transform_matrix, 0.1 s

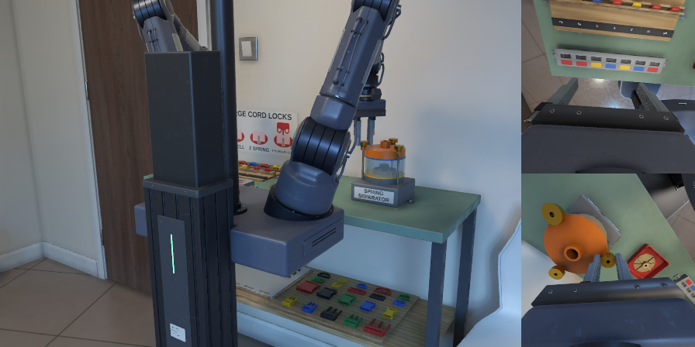R 426 -141 174, 0 0 -100, -75 66 0, 27. L 332 415 197, 0 0 -100, 0 -100 0, 110. Base. Camera -914 -741 442, 78 57 -24, 58 -81 -2
right matrix: -0.659 -0.753 0.000 0.426 -0.753 0.659 -0.002 -0.141 0.002 -0.001 -1.000 0.174; gripper: 0.027
left matrix: 1.000 0.000 -0.002 0.332 0.000 -1.000 0.000 0.415 -0.002 0.000 -1.000 0.197; gripper: 0.110
base: 0.000 0.000 0.000

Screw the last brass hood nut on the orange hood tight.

right matrix: -0.564 -0.826 0.004 0.426 -0.826 0.564 0.005 -0.140 -0.007 -0.001 -1.000 0.175; gripper: 0.042
left matrix: 1.000 0.000 -0.001 0.332 0.000 -1.000 0.000 0.415 -0.001 0.000 -1.000 0.197
